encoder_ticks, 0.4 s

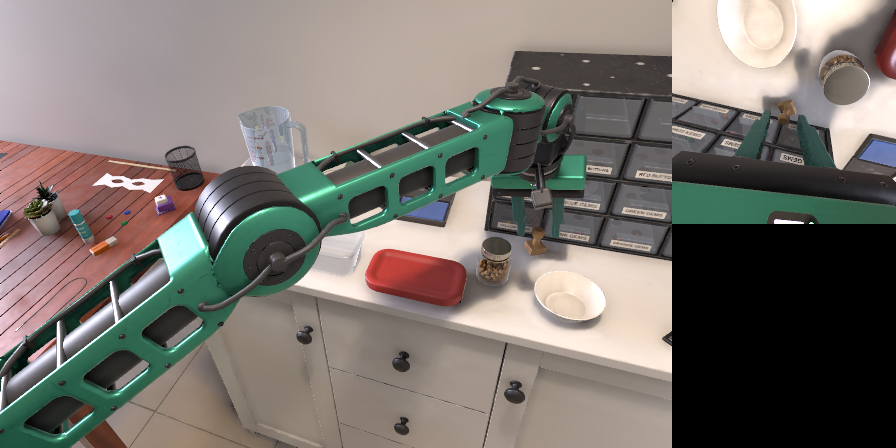R joints 85 62 -2 34 -17 63 -24, 385 -968 63, 11 -32 -94, 71 69 -15, 44. Camera -72 -437 613, 74 -25 -63, -39 -91 -9
3010,2752,2020,2440,1849,2765,1778,44

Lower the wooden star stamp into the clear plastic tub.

3008,2780,2021,2415,1857,2761,1776,44
